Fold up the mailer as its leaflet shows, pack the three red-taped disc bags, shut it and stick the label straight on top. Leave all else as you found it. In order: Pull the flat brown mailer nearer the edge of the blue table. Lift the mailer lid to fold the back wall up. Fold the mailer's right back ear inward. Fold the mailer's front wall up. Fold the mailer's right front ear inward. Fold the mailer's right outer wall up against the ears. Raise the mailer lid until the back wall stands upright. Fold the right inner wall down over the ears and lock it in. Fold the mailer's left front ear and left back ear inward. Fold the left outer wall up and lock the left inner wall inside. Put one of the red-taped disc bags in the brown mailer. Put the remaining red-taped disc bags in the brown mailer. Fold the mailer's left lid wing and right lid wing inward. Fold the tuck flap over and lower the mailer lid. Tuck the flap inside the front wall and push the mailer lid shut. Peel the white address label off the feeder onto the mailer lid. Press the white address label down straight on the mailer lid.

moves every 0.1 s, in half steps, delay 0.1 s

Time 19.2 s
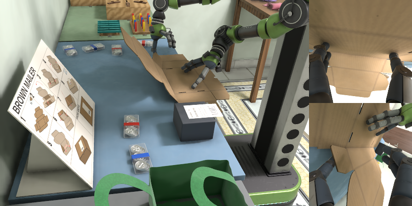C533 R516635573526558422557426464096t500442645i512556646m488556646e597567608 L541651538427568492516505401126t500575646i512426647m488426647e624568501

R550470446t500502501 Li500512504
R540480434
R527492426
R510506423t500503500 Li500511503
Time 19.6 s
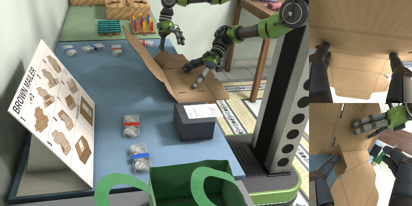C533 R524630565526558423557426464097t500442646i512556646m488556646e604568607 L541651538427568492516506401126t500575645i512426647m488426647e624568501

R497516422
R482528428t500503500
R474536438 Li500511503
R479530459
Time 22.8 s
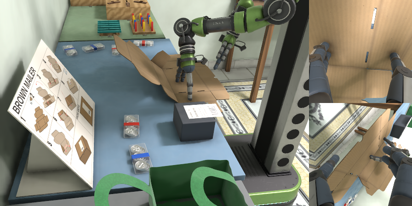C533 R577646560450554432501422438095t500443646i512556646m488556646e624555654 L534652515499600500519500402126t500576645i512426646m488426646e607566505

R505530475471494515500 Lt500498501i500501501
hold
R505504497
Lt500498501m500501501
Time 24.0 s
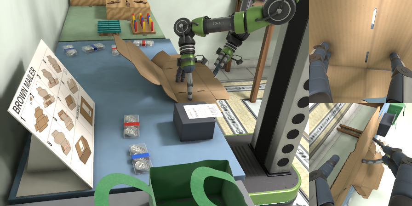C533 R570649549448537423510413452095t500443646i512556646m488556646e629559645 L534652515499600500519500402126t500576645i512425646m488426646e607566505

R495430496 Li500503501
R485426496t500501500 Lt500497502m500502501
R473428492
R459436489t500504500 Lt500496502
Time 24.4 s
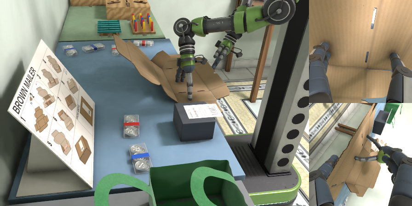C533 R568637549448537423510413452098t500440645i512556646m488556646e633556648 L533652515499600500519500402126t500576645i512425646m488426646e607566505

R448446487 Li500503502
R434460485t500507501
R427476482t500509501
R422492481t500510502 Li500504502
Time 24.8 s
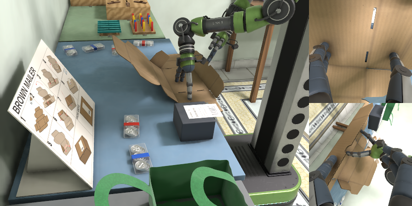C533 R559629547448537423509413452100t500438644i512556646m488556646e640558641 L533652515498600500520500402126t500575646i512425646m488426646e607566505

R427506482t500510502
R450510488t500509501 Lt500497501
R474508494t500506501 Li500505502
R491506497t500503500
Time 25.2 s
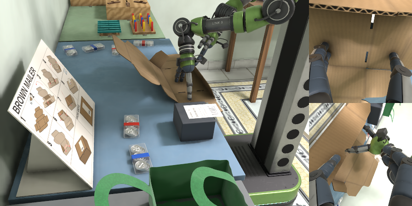C533 R549629545448537423509413452091t500448646i512556646m488556646e640561632 L533652515498600500520500402126t500575646i512425646m488425646e607566505

R507504500t500500501 Lm500503501
R535498505t500498500 Lt500497501
R566496511t500497500 Li500506502
R585506514t500495499
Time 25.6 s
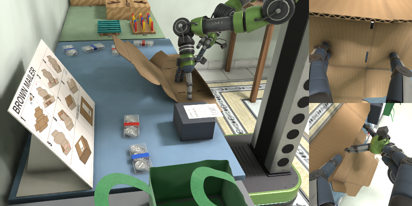C533 R551628545448537423510413452089t500450646i512556646m488556646e640559636 L533652515498600500520500402126t500575645i512425647m488426646e607566505

R589524517t500494499
R583544515 Li500506502
R569554516503498498500t500497500
R551550521516490489500t500499500 Li500506502
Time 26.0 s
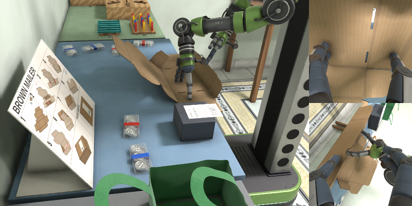C533 R565632548448537423510413452095t500444645i512556646m488556646e635556648 L533652516498600500520500402126t500575645i512425646m488426646e607566505

R532536532530482477500 Lt500496501i500507502
R520524550540478463500
R513514564542476454500
R504510577537472455500 Lt500496502
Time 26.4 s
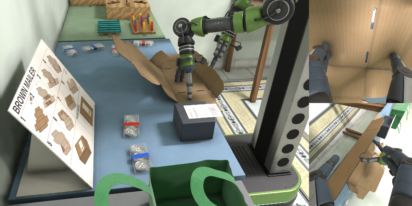C533 R570638555461556427503422438095t500443645i512556646m488556646e643556643 L533652516498600500520500402126t500575645i512425646m488426646e607566505

R492506583529468461500 Li500507503m500503502
R473506584516466470500
R456506581503466476500
R441508580489466481500 Lt500496502i500508503
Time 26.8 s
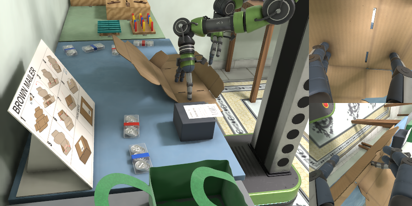C533 R570640567484572432499431427095t500443645i512556646m488556646e651558627 L533652515498600500520500402126t500575645i512425646m488426647e607566505

R433508575480466485500 Lm500504501
R446506556483476490500
R469504533489486495500
hold
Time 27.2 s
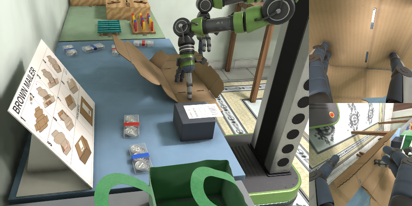C533 R560640578504566425504425434095t500443645i512556646m488556646e641564607 L533652515498600500520500402126t500575645i512425646m488426646e607566505

Li500508504
hold
L506518498
hold
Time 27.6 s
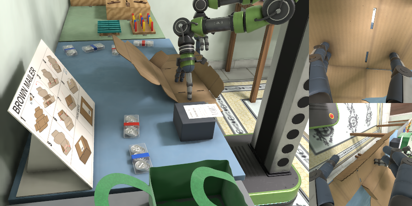C533 R559641580507565424505424435095t500443645i512556646m488556646e639564606 L533652515498600500520500402126t500575645i512426647m488426646e607566505

hold
R500502500
hold
Lt500495502
Li500508502
R500502500
Li500509502
hold
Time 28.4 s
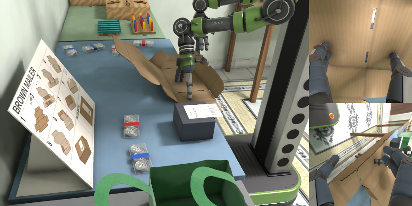C533 R559641580506565425505424435095t500443645i512556646m488556646e639564606 L533652516498600500520500402126t500575645i512426646m488426646e607566505

R486500497 Lm500504502
R461494496500498500500
R438486491500496500500
R429476488
R429470478 Li500509504
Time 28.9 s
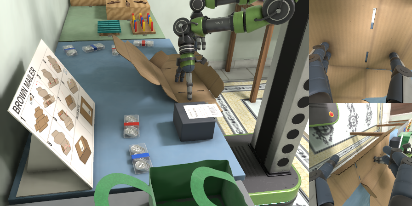C533 R553639579507565425506424435095t500443645i512556646m488556646e632566607 L533652516498600500520500402126t500575645i512426646m488426647e607566505

R436466467
R446466450
R459468436
R473476426
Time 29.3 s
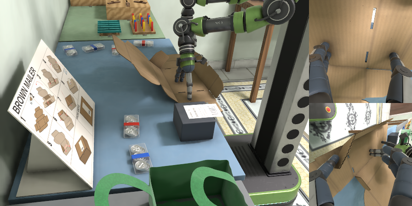C533 R542633574508565425506424435096t500443645i512556646m488556646e623568608 L533652516498600500520500402126t500575645i512426647m488426647e607566505

R491486419
R509498418t500502500 Lm500504501
R529508422
R546518432
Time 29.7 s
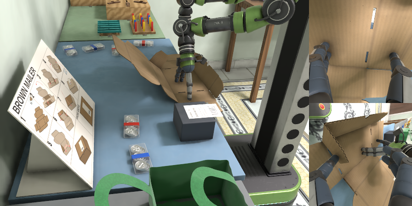C533 R541631561508566425507425435096t500443645i512556646m488556646e621568610 L533652516498600500520500402126t500575645i512426647m488426647e607566505

R557526446t500502501 Li500510503
R553526461
hold
R516510491
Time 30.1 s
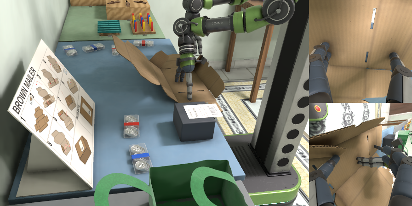C533 R548634552508566425507425435094t500444646i512556646m488556646e625567612 L533652516498600500520500402126t500575645i512426646m488426646e607566505

hold
R490496507 Li500510504
R464484522t500499499
R448476541
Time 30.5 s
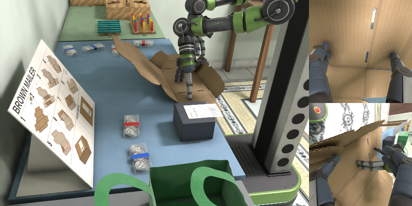C533 R549634552508565425507424435094t500445646i512556646m488556646e625567612 L533652516498600500520500402126t500575645i512426646m488426646e607566505

R444478560
R452484574t500499500
R464492585
R482502590
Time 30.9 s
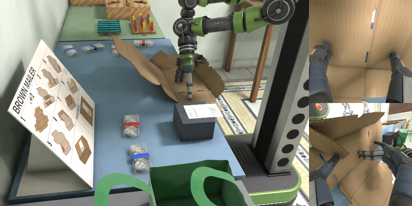C533 R541631560508565424507424435095t500444645i512556646m488556646e622568610 L533652516498600500520500402126t500575645i512426647m488426646e607566505

R500514592
R521526597501502502500 Lm500503502
R539540609501506502500
R549552617499508503500
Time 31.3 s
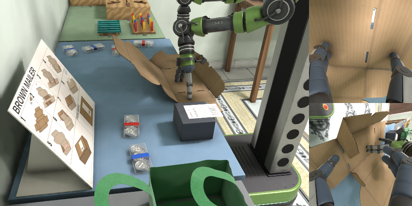C533 R540633578507565424506424435095t500443645i512556646m488556646e624568607 L533652516498600500520500402126t500575645i512426647m488426647e607566505

R549566617499510503500
R540582611499508506500
R529602606500506507500
R519616601500504507500
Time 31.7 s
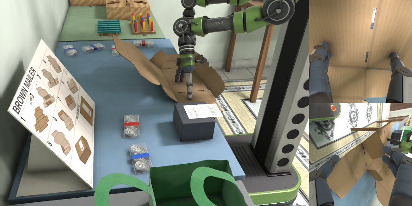C533 R548644597502564423505423436095t500443645i512556646m488556646e625567603 L533652516498600500520500402126t500575645i512426647m488426647e607566505

R510624595500504507500
R502628591500508507500 Lm500504501
R497630587498514508500
R495606571498516508500
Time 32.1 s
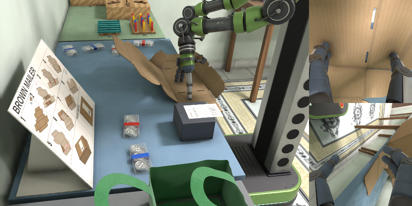C533 R549664613497562422506422438095t500443645i512556646m488556646e611568608 L533652516498600500520500402126t500575645i512426647m488426647e607566505

R498564543
R501528519
R502510503 Li500510503m500503501
hold
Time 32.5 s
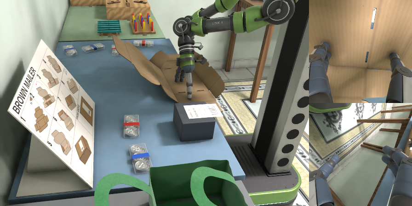C533 R548674620490561421505421438095t500443645i512556646m488556646e604568614 L533652516498600500520500402126t500575645i512426647m488426647e607566505

hold
R495502496502502499500 L506518498497506499500
R491504494502506499500 L504518499497508499500t500494502
R489504491500508500500 L504518499497510499500
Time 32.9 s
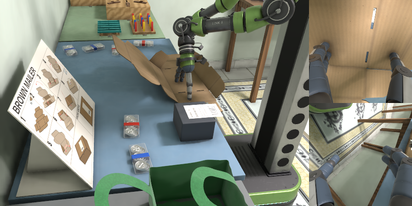C533 R548675620490562422504422437095t500443645i512556646m488556646e604568614 L533652516498600500520500402126t500575645i512426646m488426647e607566505

R488504489500508500500 L504518499497512499500
R488504489500508500500 L506518501497512499500i500510504
R489504491500506500500 L506518501496512498500
R493504493 L507518500m500502501
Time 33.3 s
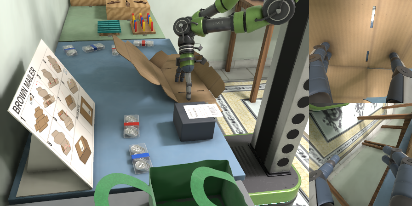C533 R546675619486562423501422437095t500443645i512556646m488556646e604568613 L532652516498600500516501401126t500575645i512426647m488427647e607566505

hold
R499502498500502500500
Lm500501500
hold
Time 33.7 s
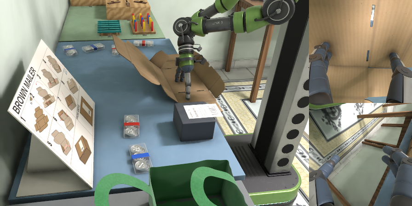C533 R545675618485562423500422437095t500443645i512556646m488556646e604568613 L532652516498600500515501401126t500575645i512427647m488427647e607566505

hold
Li500509503m500500501
R504496499501498502500 Lt500495503
R519470496509490503500
R536438492519480504500
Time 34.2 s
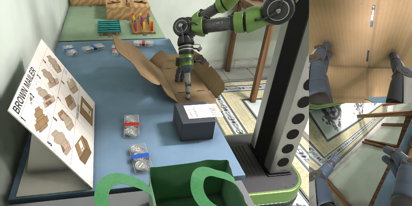C533 R545675618485562423500422437095t500443645i512556646m488556646e604568613 L532652516499600500515501401126t500575645i512426647m488427647e607566505

R535402483524478503500 Lt500495502m500499500
R513376474523480501500 L509520499497506499500m500499499
R482366466517486500500
R453368460512492499500 Lt500496501m500499499
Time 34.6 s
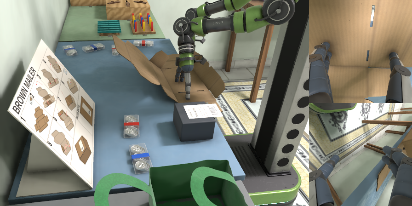C533 R549659615493572431509431428095t500443645i512556646m488556646e622568602 L532652516498600500515500401126t500575646i512427647m488427647e607566505

R431380453504494499500 Li500508502
R413392448501496502500
R398412439499492503500
R384434434498488504500 Li500508503
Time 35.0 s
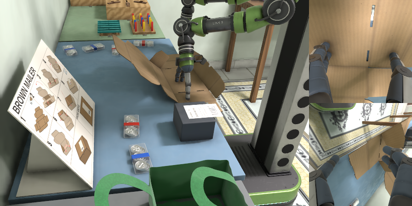C533 R540641609495575434512435425095t500443645i512556646m488556646e624568603 L532652516498600500515500401126t500575645i512427646m488427647e607566505

R376462425498480504500 Lm500499500
R371490421498474504500
R371514419498468501500
R374534419501464497500
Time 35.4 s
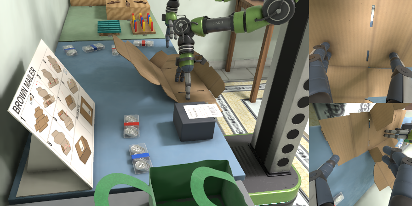C533 R520633598500574433520435427095t500443645i512556646m488556646e608568608 L532652516498600500515500401126t500575645i512426646m488426647e607566505

R404540435499470496500 Li500508503m500499499
R447540461501482497500
R485538486 Lt500496502
R506538498 Li500507504
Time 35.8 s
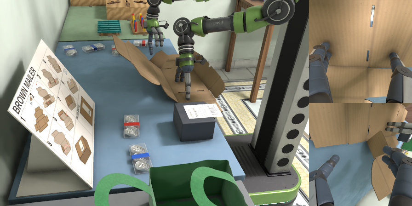C533 R502639586514574434532434432095t500443645i512556646m488556646e584564608 L532652516499600500515500401126t500575645i512426646m488426646e608566505

R519530504
R531518510 Lm500499500
R543510514
R553508517 Li500507502
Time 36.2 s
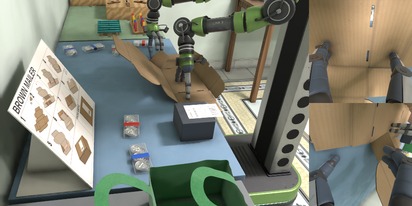C533 R505643587513574434532434432092t500446646i512556646m488556646e588565609 L532652516498600500514501401126t500575646i512426648m488425646e607566505

R546508514t500496500 Lt500497501
hold
R511492502t500495499 Lm500500501
R494470499t500494499 Lm500501501
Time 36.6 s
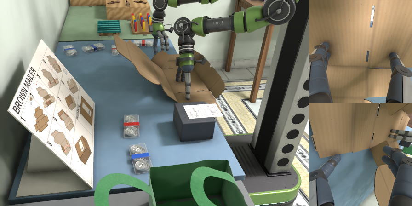C533 R510643589513575435533435432092t500447646i512556646m488556646e593566609 L533652516499600500513500401126t500575646i512426647m488425646e608566505

R508448512504502499500t500494499 L506518498i500508502
R540434533509506503500t500499500
R582448553511510505500t500501500
R609472563508514504500t500502500
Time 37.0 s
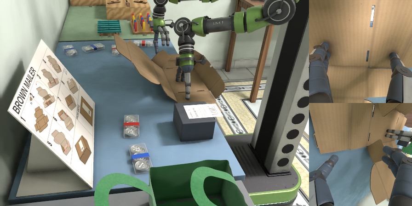C533 R514635592511577437532437429097t500441645i512556646m488556646e601568609 L533652516499600500512500401126t500575645i512426646m488425647e608566505

R620504565502516503500 Lm500502501
R619532564497518502500
R611554559493518500500 Li500508503
R602572556491518497500 Lt500497501
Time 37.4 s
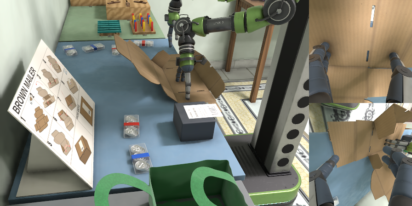C533 R533635603503577437527438426096t500443645i512556646m488556646e621568605 L533652516498600500512500401126t500575645i512426646m488425647e608566505

R592586553489518495500 Lm500503500
R583600550488518496500
R571610546485520496500 Li500508504
R558620542485520496500 Lm500503501
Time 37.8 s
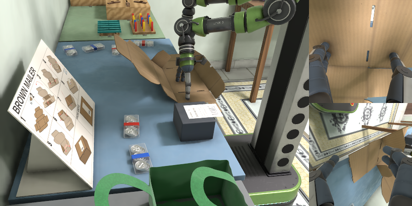C533 R546647611499573432519433428096t500443645i512556646m488556646e625567602 L533652516498600500512500401126t500575645i512426646m488425646e608566505

R534624539482526495500 Lt500498502
R509628535479530495500
R495602525482528495500
R495562513 Lm500503502
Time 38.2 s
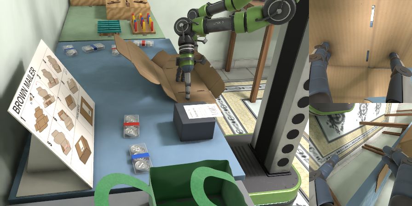C533 R552670618489564424506424435096t500443645i512556646m488556646e611568608 L533652516499600500512500401126t500575646i512426647m488426646e608566505

hold
Lt500497500i500507502
Lm500502501
hold
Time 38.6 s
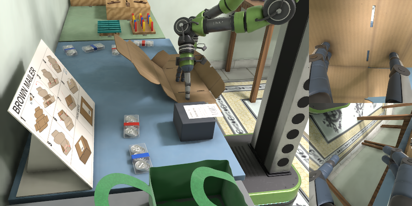C533 R552675619485562423501422437096t500443645i512556646m488556646e609568610 L533652516499600500512500401126t500575646i512426647m488426647e608566505

R496502498
R481502496
R462502494500498500500
R448502495500496500500
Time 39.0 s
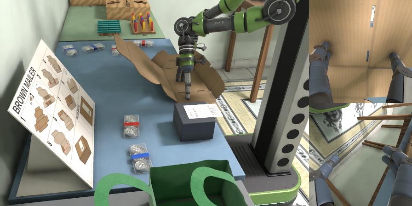C533 R550675619485562423501422437096t500443645i512556646m488556646e607568612 L533652516498600501512501401126t500575645i512426647m488426647e608566505

R448494495
R464470498
R482442498500498500500 Lt500497502
R496422498
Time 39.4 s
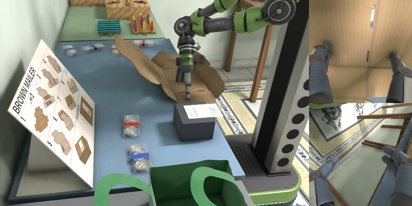C533 R542672618487562423502422437096t500443645i512556646m488556646e605568612 L533652516499600501512501401126t500575645i512426647m488426647e608566505

R501412494 Lt500497502m500502500
R501412487
R500414478501498502500
R498418470502498503500
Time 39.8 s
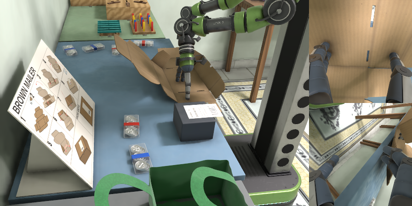C533 R542660618487562423503423437096t500443645i512556646m488555646e612568608 L533652516498600500512500401126t500575646i512426647m488426646e608566505

R496420462503496505500m500501500 Li500507502m500502501
R494422453505496507500
R494430448505498504500
R495446450507514485500m500502500
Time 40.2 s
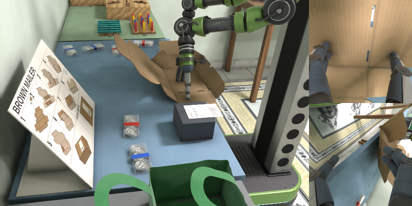C533 R541646612487564424505424435095t500443645i512556646m488554647e620568603 L533652516499600500512500401126t500575646i512426646m488426646e608566505

R495462455509530467500 Lt500497501i500507503
R496472459510542454500
R496476459512546450500
R496478462513548448500
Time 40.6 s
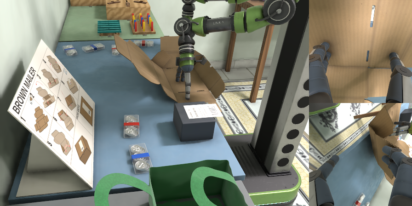C533 R540638605487569429487428432095t500443645i512555646m488556647e625567603 L533652516499600500512500401126t500575646i512426646m488426646e608566505

R497478461512548450500i500502500
R504480461513554462500m500499500 Li500507503m500502502
R512484458515558473500
R518486456518564483500i500502500
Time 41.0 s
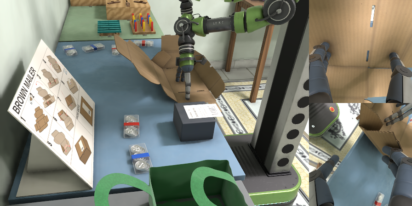C533 R540634598487579440446444438095t500443645i512555647m488556647e623568606 L533652516499600500512500401126t500575646i512426646m488426647e608566505

R523488455519566489500i500502500 Lm500503501
R524490454520568494500
R525492456521568495500i500502500
R528492456519566496500
